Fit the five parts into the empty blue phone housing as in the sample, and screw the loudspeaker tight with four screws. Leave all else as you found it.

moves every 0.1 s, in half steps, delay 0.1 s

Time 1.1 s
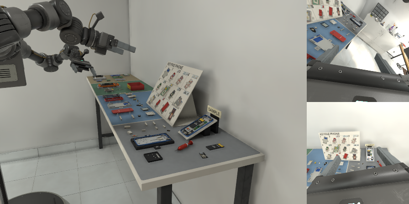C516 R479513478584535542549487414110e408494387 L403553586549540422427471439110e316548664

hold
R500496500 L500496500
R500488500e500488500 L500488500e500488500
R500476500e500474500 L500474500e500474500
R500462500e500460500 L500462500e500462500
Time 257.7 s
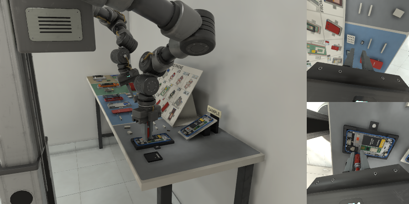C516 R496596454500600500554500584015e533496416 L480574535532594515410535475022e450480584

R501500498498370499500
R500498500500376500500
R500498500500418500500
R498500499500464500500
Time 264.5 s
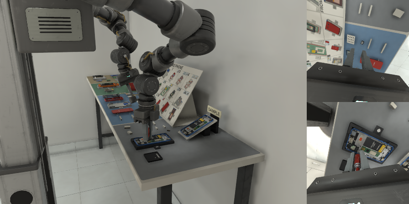C516 R497596454500600500534500594015e533496416 L480574535532594515410535475022e450480584

R500500500500368500500
R500498500500394500500
R500500500500442500500
hold
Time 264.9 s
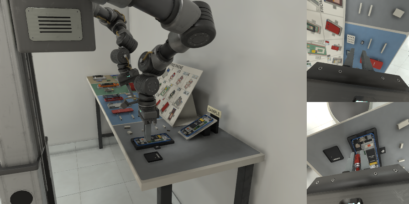C516 R497596454500600500467500594015e533490421 L480574536532594515410535474022e450480584

R500504500500500500500
R500504500500530500500
R498504499500574500500
R498502499500610500500
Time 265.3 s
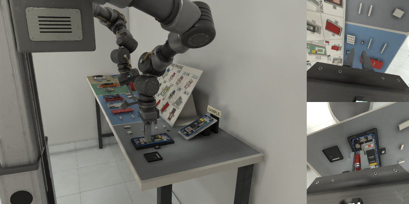C516 R497597454500600500486500599015e533492419 L480574535532594515410535475022e450480584

R498502499500628500500
R501502498500632500500
R500502500500632500500
R501502498500632500500e497532477
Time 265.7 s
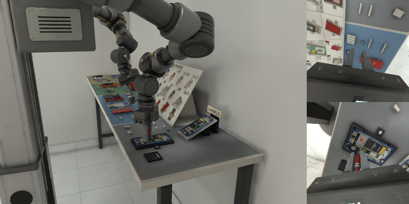C516 R496597454500600500567500574015e533500414 L480574535532594515410535475022e450480584

R500502500501632498500
R500502500501632498500e495528481
R500502500500632500500e496514491
R500502500502632501500e499502497
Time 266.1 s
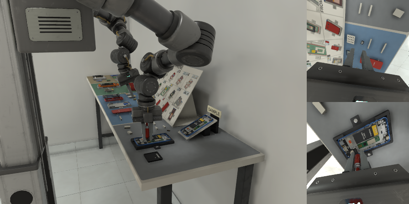C516 R496597454500600500600500494015e532504411 L480574535532594515410535475022e450480584

R500502500502630501500e501500498
R501502498500630500500e501498503
R501502498500630500500e498504499
R501502498500632500500e499500502
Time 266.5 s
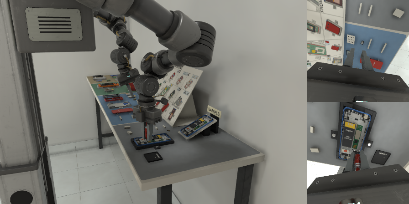C516 R496597454500600500558500419015e532504411 L480574535532594515410535475022e450480584

R501504498500632500500e497506498
R501504498500630500500e499502502
R501502498500630500500e498504499
R501502498500632500500e499502502
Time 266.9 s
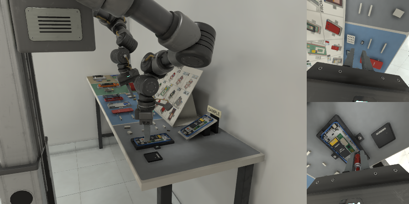C516 R496597454500600500474500404015e532504411 L480574535532594515410535475022e450480584

R501504498500632500500e499498502
R501504498500632500500e498502499
R501502498500632500500e499498502
R501502498500632500500e500502500
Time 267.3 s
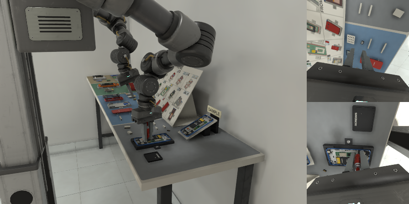C516 R496597454500600500408500460015e532504411 L480574535532594515410535475022e450480584

R501504498500632500500e502498501
R500504500500632500500
R500504500500630500500e496518488
R500504500502604501500
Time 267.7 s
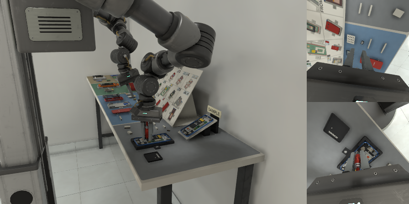C516 R496597454500600499411500546015e531506410 L480574535532594515410535475022e450480584

R501504498502558501500e500506493
hold
hold
hold
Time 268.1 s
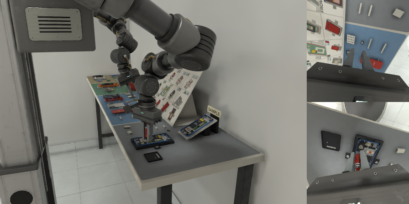C516 R496597454499600500426499567015e532507409 L480574535532594515410535475022e450480584

R500500500
R500496500500492500500
R500496500500450500500
R500496500498404499500
R500498500498374499500e507466523
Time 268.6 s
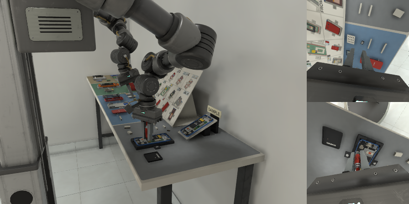C516 R496596454500600500409500542015e532504411 L480574535532594515410535475022e450480584

R500498500500370500500
R500500500500370500500e506460525
R501500498500368500500
R503498499500368500500e502482513
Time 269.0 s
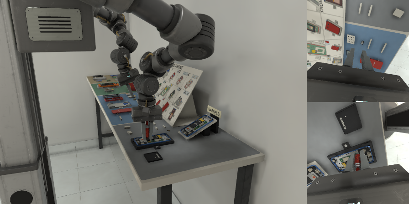C516 R497596454500600500410500456015e533497416 L480574535532594515410535475022e450480584

R500498500500368500500e500502500
R500500500500370500500
R500500500500368500500e499500502
R500500500500370500500e499504497
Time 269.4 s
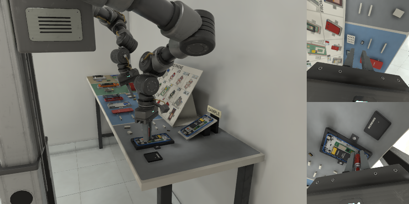C516 R497596454500600500478500402015e533496416 L480574535532594515410535475022e450480584

R498500499500368500500e499504497
R500500500500370500500e499504497
R500500500500370500500e499498502
R500500500500368500500e500500500
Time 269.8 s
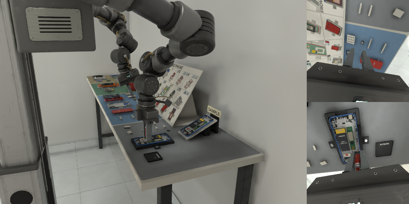C516 R496596454500600500562500422015e533497416 L480574535532594515410535475022e450480584

R500498500501368498500e499500502
R500500500500370500500e500502500
R500500500500368500500e501500498
R500500500500368500500e501496503
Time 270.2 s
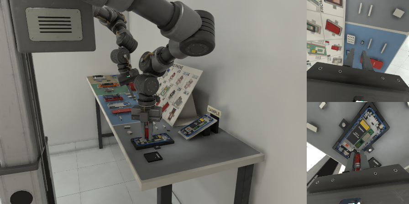C516 R497596454500600500600500499015e533497416 L480574535532594515410535475022e450480584

R499500497500368500500e499502497
R498500499500370500500e500498500
R498500499500370500500e501500498
R500498500500368500500e500500500
